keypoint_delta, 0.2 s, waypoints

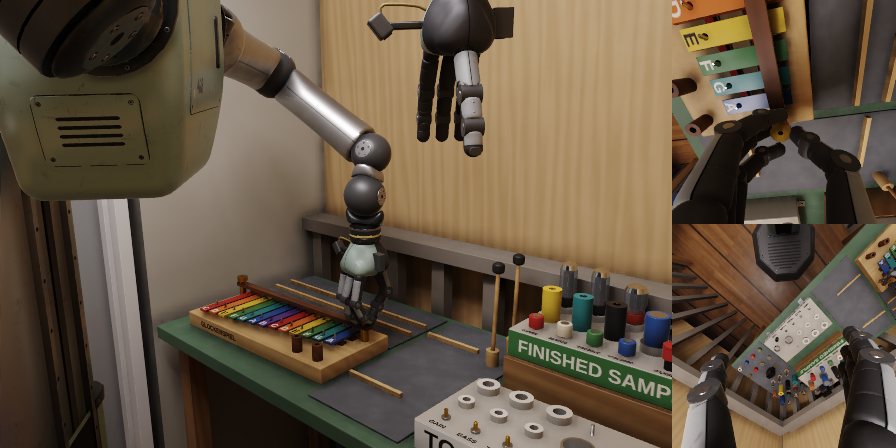R 131 65 678, 0 100 0, -4 0 100, 126, tips 0 -75 145, 23 74 147, 0 74 147, -23 74 147. L 48 446 1100, 0 100 0, 85 0 52, 18, tips 0 15 144, 23 -5 143, 0 -21 148, -23 -4 143. Base. Camera 531, -1 24 97, 100 3 0

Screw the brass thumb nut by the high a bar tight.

R500500501 L500499499492501485510501518t500484492i500500500m500523492r500500500 B500500500
